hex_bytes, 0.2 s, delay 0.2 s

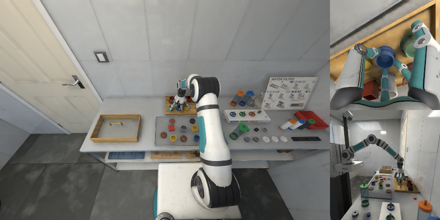R 133 777 682, 0 100 0, -18 0 98, 42, tips 0 -29 146, 89 -29 145, 18 23 146, -17 23 146, -95 -31 143. Base. Camera 820, 0 77 64, 100 0 0

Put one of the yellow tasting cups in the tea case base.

7FE7FF809800800800B7280080080080080080081380A804800800800800800800800800800
